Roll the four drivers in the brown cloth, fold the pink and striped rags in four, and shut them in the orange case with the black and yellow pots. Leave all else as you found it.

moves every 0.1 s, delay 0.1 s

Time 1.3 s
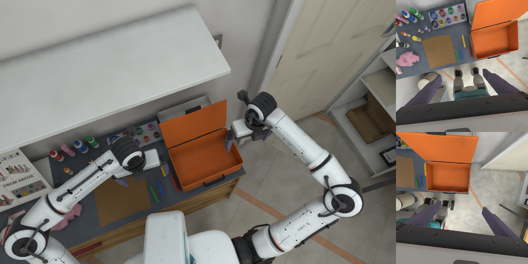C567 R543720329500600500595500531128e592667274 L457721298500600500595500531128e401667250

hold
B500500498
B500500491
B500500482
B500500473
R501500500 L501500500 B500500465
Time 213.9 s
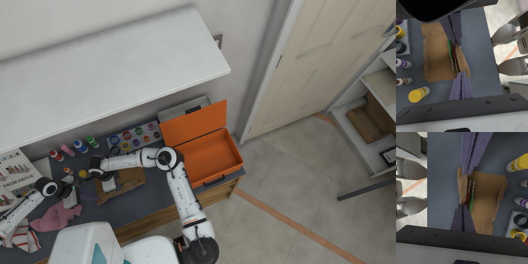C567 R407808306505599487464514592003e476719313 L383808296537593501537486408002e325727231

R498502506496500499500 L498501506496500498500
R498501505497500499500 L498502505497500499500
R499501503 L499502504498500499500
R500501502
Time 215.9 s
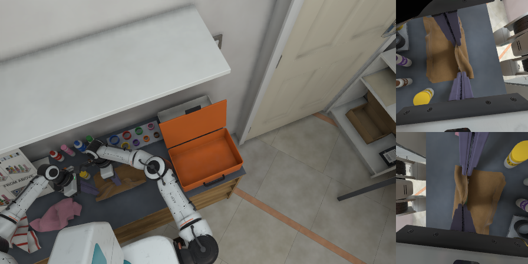C567 R405812313512594469465533588003e464730307 L381813303542590488535471411002e332732242

R499505504498500499500 L499506503499500500500
R499506503497500499500 L499506502
R499505503 L499505502499500499500
L499503501
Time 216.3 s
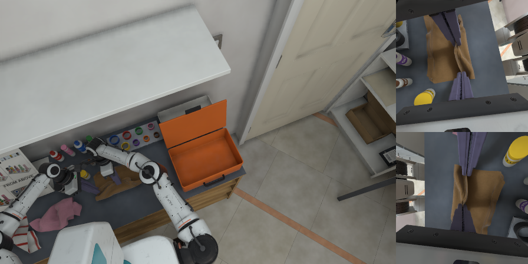C567 R404815315513593466466536587003e459734303 L380816304543589486535470411002e334734243

R500501501500500500500 L500502501
hold
L500500500
Le500496501
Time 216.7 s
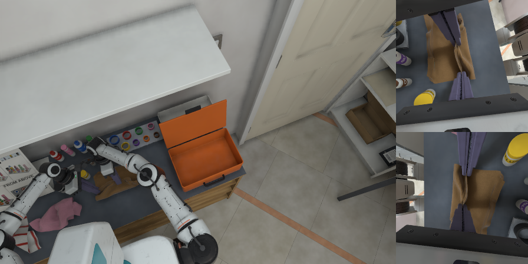C567 R404815315514593465466537586003e458735302 L380817305543589486535469412002e335735244

hold
hold
hold
hold
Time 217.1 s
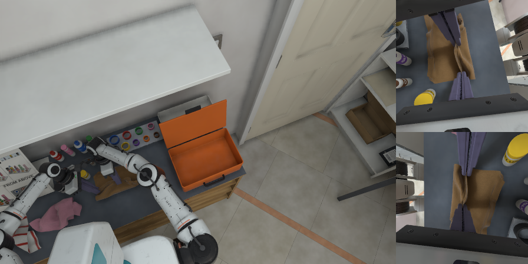C567 R404815315514593465466537586003e458735302 L380817305543589486535469412002e334734244

hold
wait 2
R500500500499500500510 L500500500499500500510
R500500500499500500505 L500500500499500500506
L500500500500500500500
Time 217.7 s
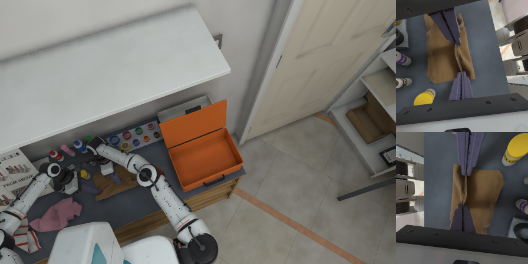C567 R404815315514593465466538586003e458735302 L380817305543589485535468412002e335734244

hold
hold
L500500500500500500497
hold
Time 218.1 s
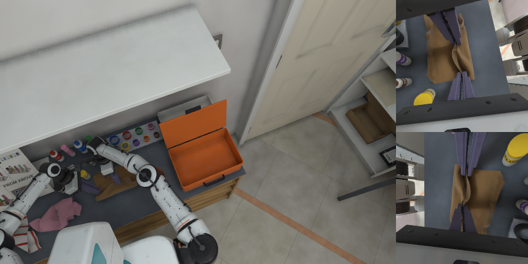C567 R404815315514593465466538586005e458735302 L380817304543589486535469412002e335734244

L500500500500500500506
hold
hold
hold
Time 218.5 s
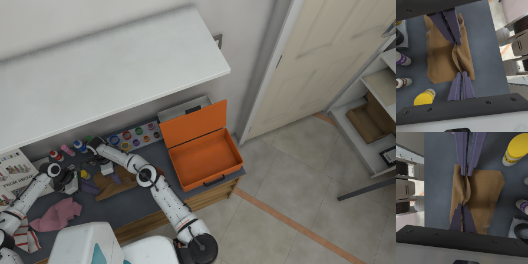C567 R404815315514593465466538586005e458735302 L380817304543589485535469412006e335734244

R499500502502500501500 L500500502502500501497
R498500504504500501500 L499500504503500501500
R498500507506500502500 L498500505504500502500
R497501508507500503500 L498500507506500502506
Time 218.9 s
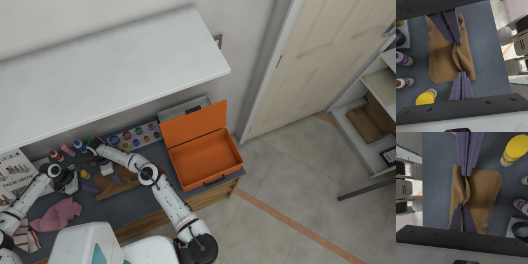C567 R404816316513594468465534587005e459734303 L380817306542590488535472411002e334734244

R498501509508500503500 L497500508507500503500
R498500509508500503500e511486508 L497499508506500505500
R498499509509500503500e511486508 L497498508506500506500
R498498509509500503504 L498497509506501507503
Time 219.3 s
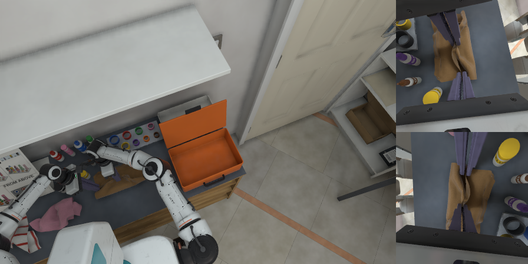C567 R402816320508598480464522591005e464730307 L378817309536593496537482409006e333732243

R499496508508500504500 L498496509505501508500
R501493510508500503509 L498492509504501509507
R507489510507500503500 L499487508503500510500
R512485511506500502508 L500483508502500510507
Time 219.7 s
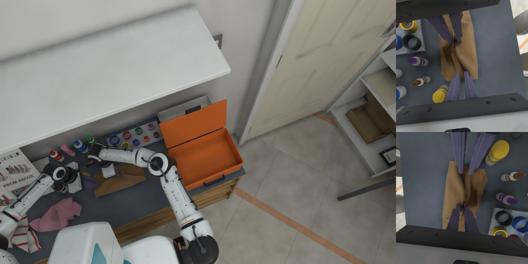C567 R402813324503600493463508593014e469725310 L377814313524597503537493407015e333728244

R516486513505500502500 L501485509500500511500
R518489514504500502506 L501488509499501511506
R521492514e521488507 L501492509499501509500e516487515
R522495514501500500503 L502495509498500508500
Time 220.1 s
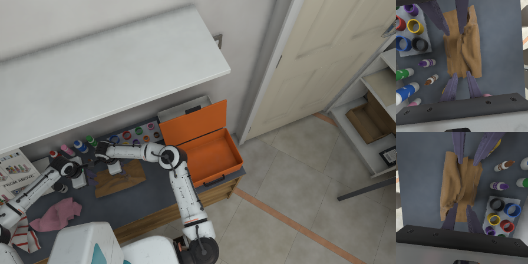C567 R410808330499600500463500593027e479719314 L378808317509600503537499407027e338722249

R518497511 L502497507498500506500
R514499508 L501499505499500504500
R507499505 L500500502499500502500
R502500501 L500500501500500501503
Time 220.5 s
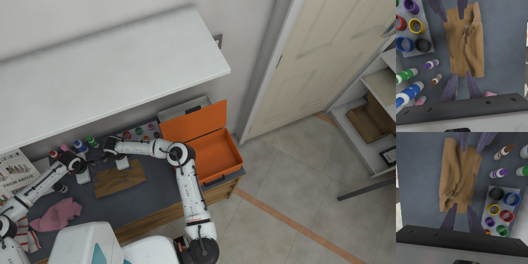C567 R417807334500600500463500593030e486716316 L378807319501600500537500407027e344719255

L500500500500500500500
hold
hold
hold
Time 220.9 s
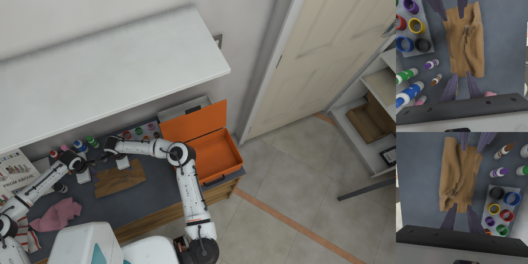C567 R417807334500600500463500593030e486716317 L378807319501600500537500407030e344719255

hold
hold
R497499493500500500494 L497498495
R493499485 L494495489
R488498478 L490492484
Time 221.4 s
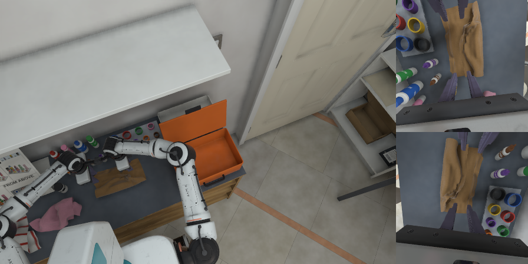C567 R416807332500600500463500593030e486716316 L377806318501600500537500407030e343719254

R486499475 L487491481
R485502474500500500494 L485491480
R484505476e485498495 L483492480
R484509478499500500494 L482494481
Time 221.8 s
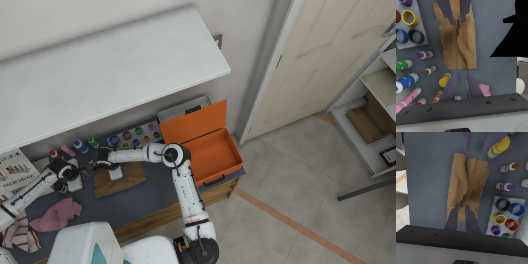C567 R410807322500600500463500593019e482715315 L372802310501600500537500407030e336717247

R487512482 L484495483
R492513489500500500496 L490497488
R497511496 L496499493
R500510499500500500497 L499500496
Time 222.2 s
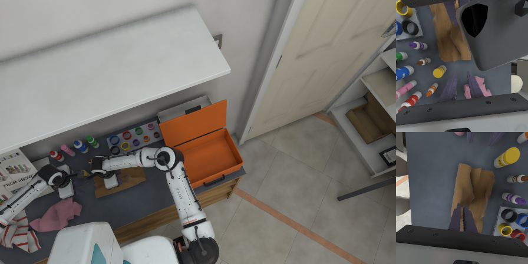C567 R406812315500600500463500593008e476717313 L366801303501600500537500407030e330715240

R500508499 L500500497e501496501
R500506500
R500504500
hold
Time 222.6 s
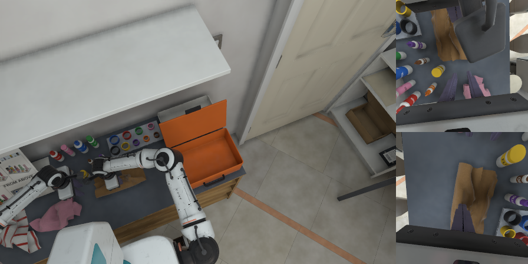C567 R406815315500600500463500593000e475719313 L366801302501600500537500407030e330714239

hold
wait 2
R501501499
R501501498
R501500497
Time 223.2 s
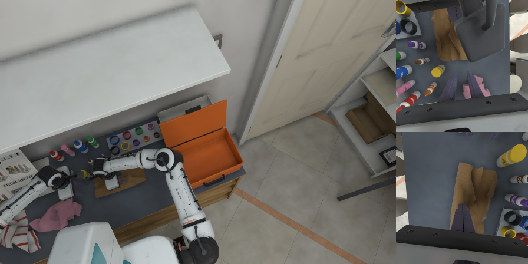C567 R406815315500600500463500593000e475719313 L366801302501600500537500407030e330714239

R502500496
R502500495
R501501495
R501500496
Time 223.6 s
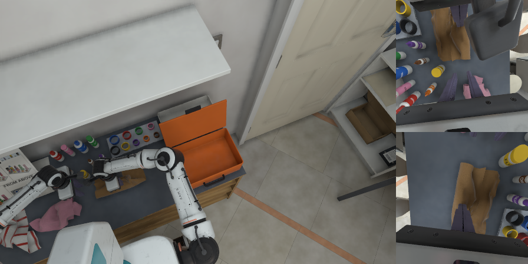C567 R406815313500600500463500593000e476719313 L366801302501600500537500407030e330714239

R501500496
R501500496
R501500495
R501500495
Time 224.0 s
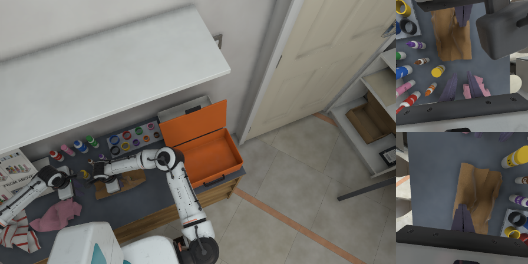C567 R407815311500600500463500593000e476719313 L366801302501600500537500407030e330714239

R501500496
R501501497
R501501498
hold
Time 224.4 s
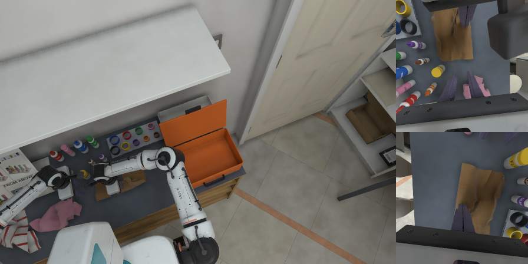C567 R407815309500600500463500593000e476718313 L366801302501600500537500407030e330714239

hold
hold
hold
hold
hold
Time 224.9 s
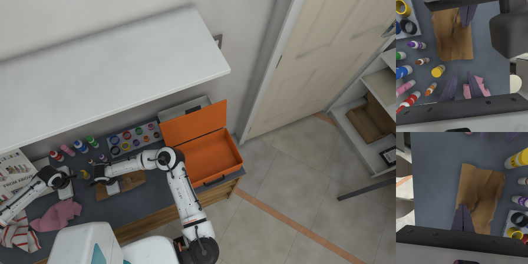C567 R408815309500600500463500593000e476718314 L366801302501600500537500407030e330714239

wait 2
R501497500
R502493500500500500507 L501500500500500500504
R503490501 L504501501
R505488501500500500520e506489501 L506502502500500500508
R508487502 L508502503
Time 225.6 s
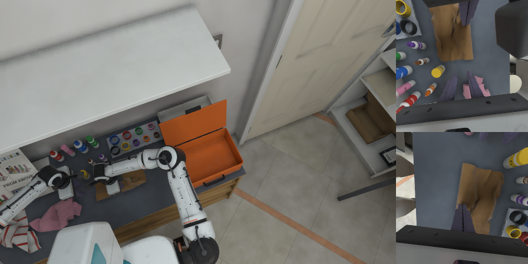C567 R408813309500600500463500593005e478717314 L367801302501600500537500407030e330714239

R511487505500500500517 L510502503500500500505
R515488507 L514503504
R518488508500500500507 L517504505
R516491507 L515504505
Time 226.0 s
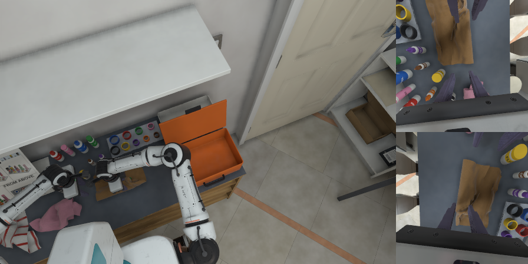C567 R413807311500600500463500593038e483712315 L371802304501600500537500407043e332715242

R512494506 L511503503
R507497503 L505501502
L502500501
hold
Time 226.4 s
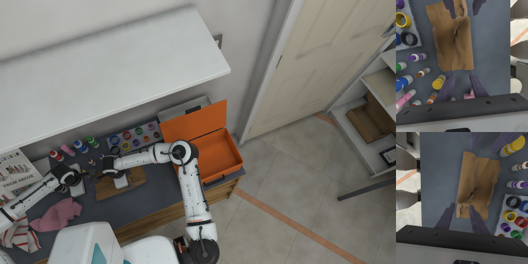C567 R418804314500600500463500593045e489710316 L376803305500600500537500407043e335716246

hold
L500505506
L500511512500500500494
L500517516
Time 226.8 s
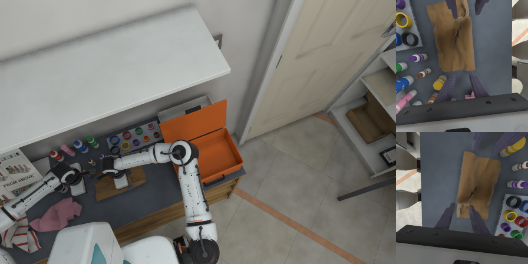C567 R418804314500600500463500593045e489710316 L376805307501600500537500407043e336716246

L500519518
L499519514e510509510
L500517509501500500495
L501515504
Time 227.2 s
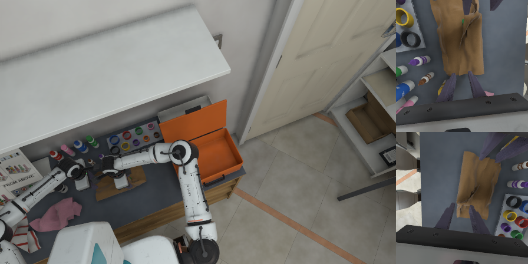C567 R418804314500600500463500593045e489710316 L376813314501600499537499407032e340721251

L500513501
L500509501
L500506501
hold
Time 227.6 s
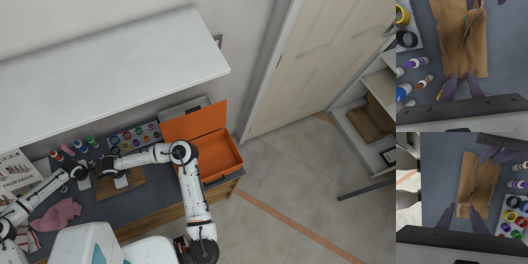C567 R418804314500600500463500593045e489710316 L376817314501600500537500407033e341724253

hold
hold
L500504500
L500509500
L500509500
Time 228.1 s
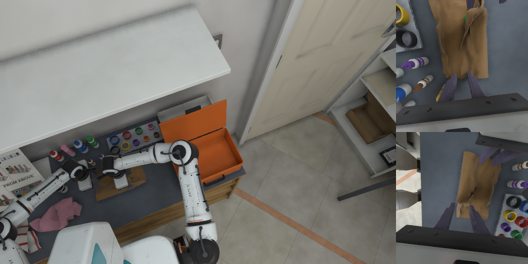C567 R418804314500600500463500593045e489710316 L376818314501600500537500407033e341725253

L500506500
hold
hold
L500501500500500500496
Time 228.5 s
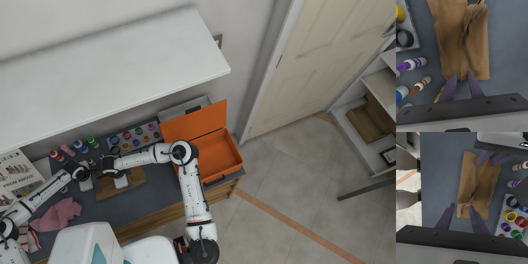C567 R418804314500600500463500593045e489710316 L376821314501600500537500407032e342727253

hold
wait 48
L500501500500500500495
hold
L500501499500500500494
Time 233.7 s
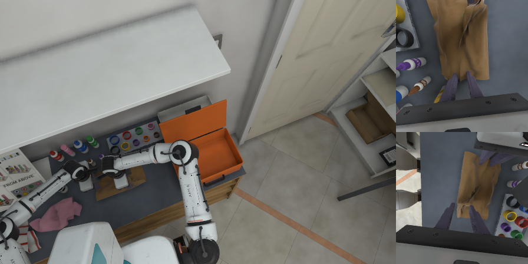C567 R418804314500600500463500593045e489710316 L376821314501600500537500407029e342727253

L501501498
L501501498500500500494
L501501498
L500501498500500500494
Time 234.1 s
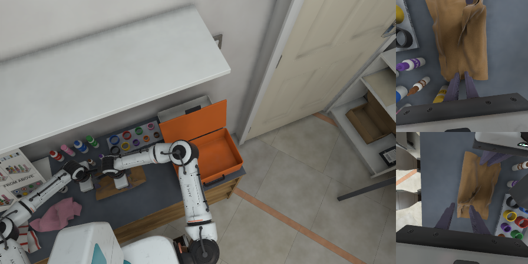C567 R418804314500600500463500593045e489710316 L377821314501600500537500407016e342727253

L501501497
L501501497500500500497
hold
L500501498500500500497
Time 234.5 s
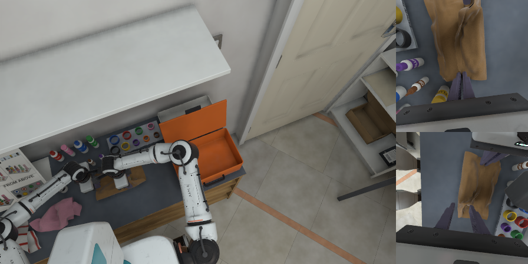C567 R418804314500600500463500593045e489710316 L377821313501600500537500407006e341726252

L500501497
L500501497
L501501497
hold
